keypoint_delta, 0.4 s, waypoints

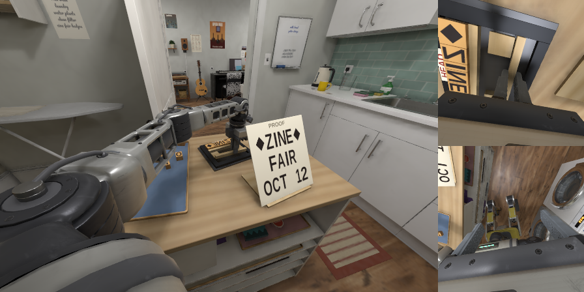R 299 -15 -21, 0 100 0, 71 0 -71, 110. L 71 374 572, -4 100 -2, 47 0 -88, 13. Base. Head 45 32. Camera 415, 0 52 85, 100 0 0

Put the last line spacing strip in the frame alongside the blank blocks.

R500500500 L496507497503500510508500501
